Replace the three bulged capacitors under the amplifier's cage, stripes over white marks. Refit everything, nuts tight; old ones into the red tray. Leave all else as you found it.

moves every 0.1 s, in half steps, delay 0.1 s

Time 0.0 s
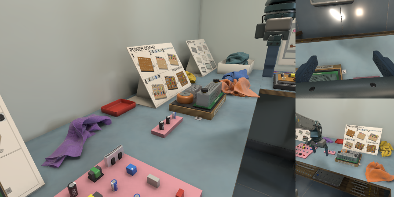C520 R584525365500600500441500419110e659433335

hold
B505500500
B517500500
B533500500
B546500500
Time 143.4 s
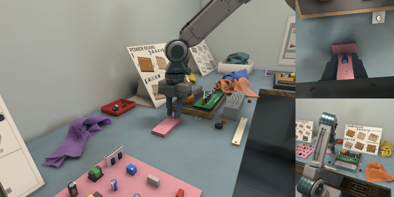C520 R524570393500600500581500441026e595458388

hold
R500500500500500500482
hold
hold
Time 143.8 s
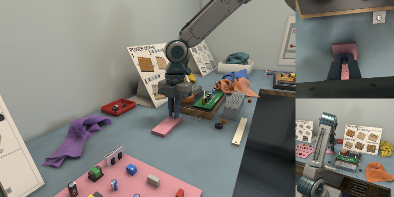C520 R524570393500600500581500441011e595458387

hold
R500498500500500500497
R500498500500500500497
R500500500500500500504
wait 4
R500488500
R500472500
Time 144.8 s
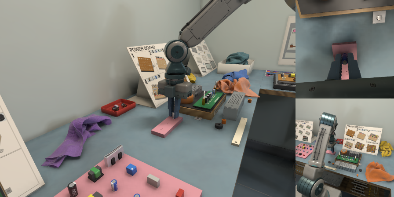C520 R524570393500600500581500441011e594458387

R500442500
R503418502
R510404506
R521408515
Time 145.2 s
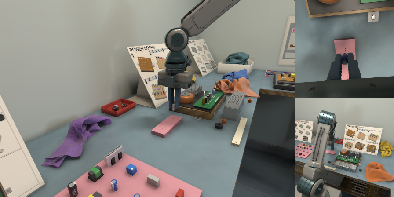C520 R524558393499600500581501441011e599454385

R543426533
R563450550
R576474560
R581492563
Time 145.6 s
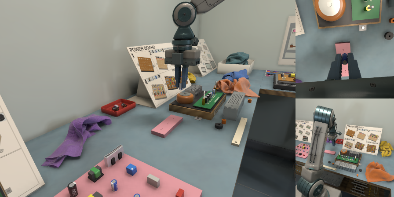C520 R533543399499600500581501441011e611446383

R583500564
R583500564
R582500566
R582500566501500498500
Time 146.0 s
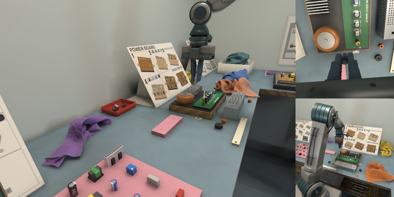C520 R550541413499600500581500441011e622442382

R583500564
R579504562
R565522551
R547542538
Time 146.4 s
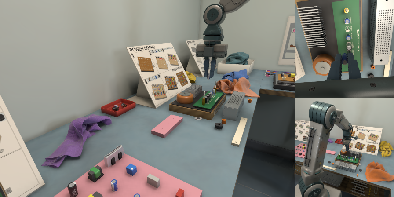C520 R568542426500600500581500441011e630439382

R525546520
R509536508
R500520500
hold
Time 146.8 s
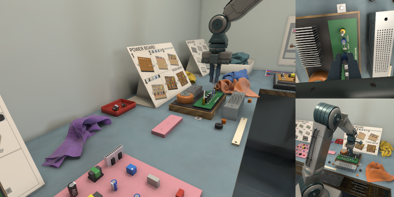C520 R575550432500600500581500441011e631441387

hold
hold
R502512501
R502526501
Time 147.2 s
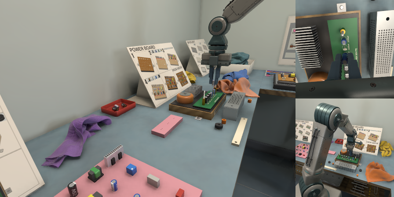C520 R574551432500600500581500441011e630441387

R500542500
R500548500
R500538500e494514525
R500520500
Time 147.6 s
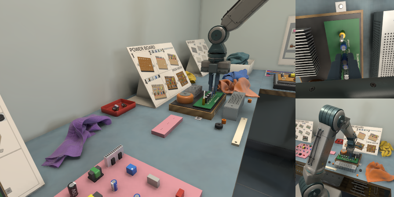C520 R575560432500600500581500441011e628444391

R500510500
R500510500
R500510500
R500508500
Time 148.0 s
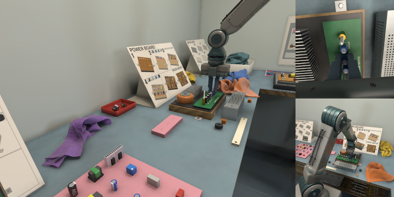C520 R574563432500600500581500441011e628445394

hold
hold
R502502501500500500514
R502502501500500500513
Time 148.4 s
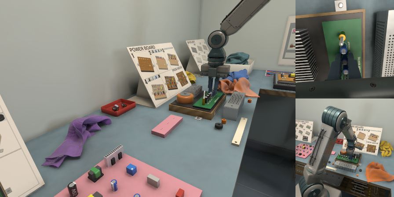C520 R574563432500600500581500441011e627446394

R500502500
hold
hold
hold
R500476500
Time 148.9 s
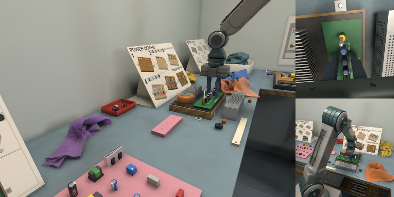C520 R574564432500600500581500441024e627446394

R501450498
R503428488
R505420473
R507434446
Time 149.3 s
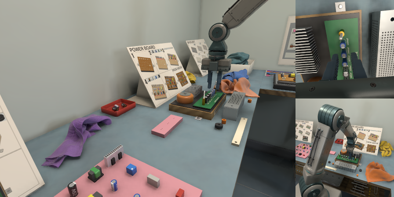C520 R575555431500600500581500441024e630442389

R511458420500500500508
R513482405
R514494401
R515500399
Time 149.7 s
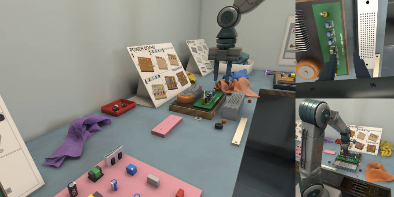C520 R577544415500600501581501441032e635435372

R515500399
R515500399
R514504403
R513522417
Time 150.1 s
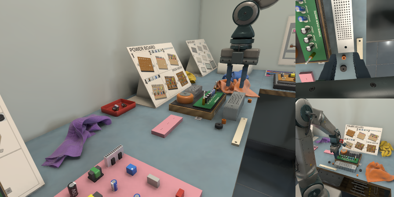C520 R580544394500600501581501441032e639432356

R511540436
R506544464
R502534485
R499518497
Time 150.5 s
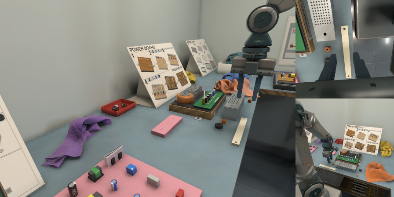C520 R582551380500600501581501441032e640432352

R500506500
hold
hold
R491502488
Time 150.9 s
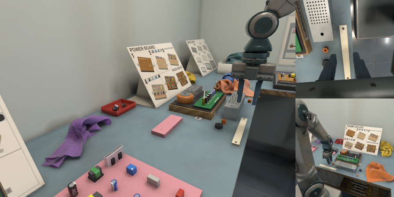C520 R582554379500600500581500441032e638432354

R481508474
R472532464
R473558463
R482576475
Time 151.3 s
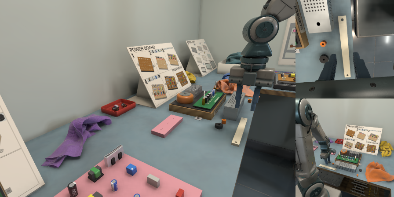C520 R578558374500600500581500441032e635433358

R492578490
R499564497
R501544498
R500522500
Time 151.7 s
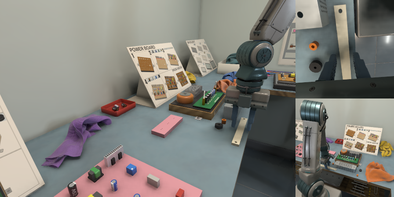C520 R576573372500600500581500441032e622438372

hold
R502500501
hold
R500500500500500500481
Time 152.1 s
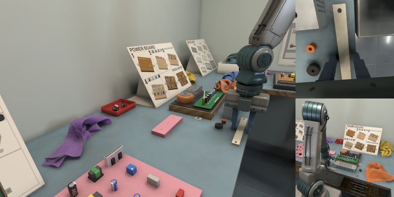C520 R576575372500600500581500441032e619439373

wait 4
R500500500500500500494
hold
hold
R500484500
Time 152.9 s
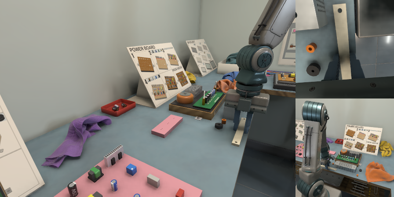C520 R576575372500600500581500441019e619439373

R502464501
R502438501
R499420502
R499410506
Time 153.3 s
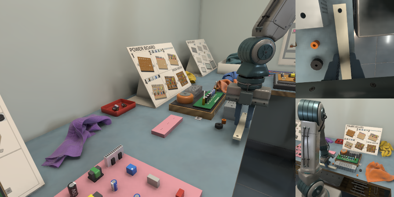C520 R576568372500600500581501441019e626436369

R498410515
R494422541
R490440566
R486466588
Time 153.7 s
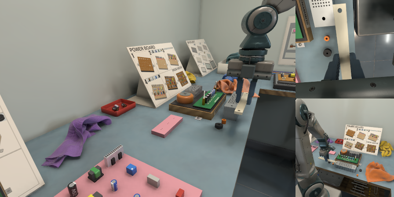C520 R576549376499600500581501441019e638432354

R486486597
R485496601
R487500602
R485500601
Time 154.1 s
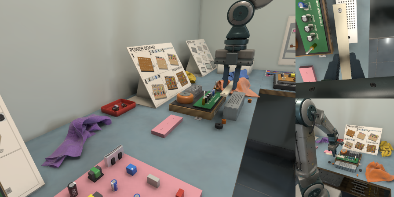C520 R573544395500600500581500441019e636433363

R485500598
R487500590
R489502580
R493510554e494518545
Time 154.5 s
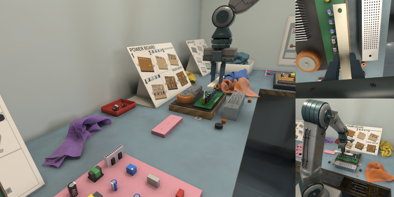C520 R570545416500600500581500441019e632437378

R496518526
R499514506
hold
R500500500
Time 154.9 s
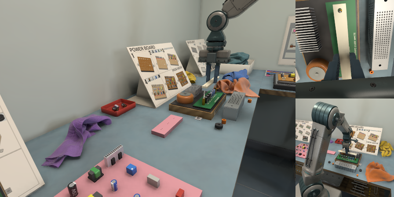C520 R569547424500600500581500441019e631440385

hold
hold
R500506500
R498512499
R498514499
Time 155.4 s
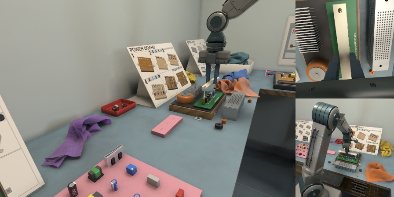C520 R569548424500600500581500441019e631440385

R500512500
R500510500
R500510500
hold
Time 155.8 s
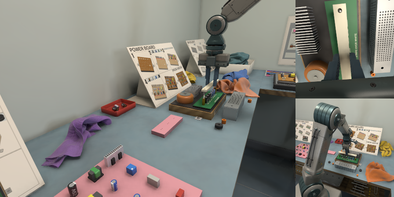C520 R568551424500600500581500441019e630441386

hold
hold
R500514500
R500530500
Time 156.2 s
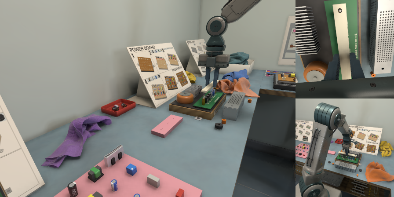C520 R569551424500600500581500441019e630441387

R500534500
R500528500
R500514500
R500504500
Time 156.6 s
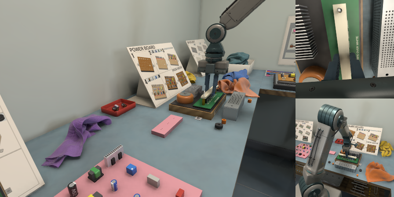C520 R569558424500600500581500441019e628443390

hold
hold
R500500500500500500515
R500500500500500500511
hold
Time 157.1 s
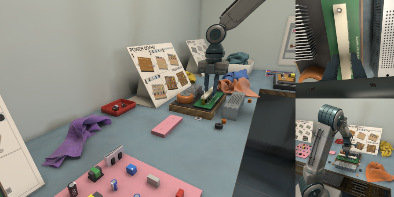C520 R569558424500600500581500441034e628443390

hold
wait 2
R500486500
R503468499
R513446501
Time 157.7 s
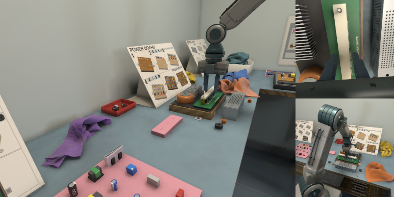C520 R568557424500600500581500441030e628443390

R530436504
R559450510
R585472514500500500497
R597490517
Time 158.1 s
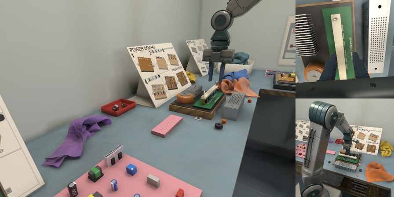C520 R575546425500600500581501441030e634438381

R602498517
R602500517
R603502516
R600512516
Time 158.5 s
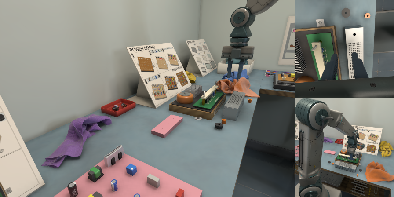C520 R596545428499600500581501441027e642435372

R593528517
R572552513
R549570509
R524562503
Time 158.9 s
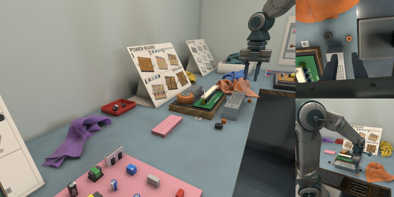C520 R616551431499600500581501441027e645434371

R509542501
R500520500501500498500
hold
hold
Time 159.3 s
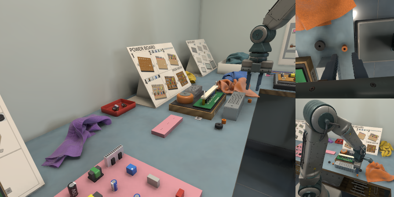C520 R619560432500600500581500441027e646437379

hold
R500512500
R500528500
R500548500
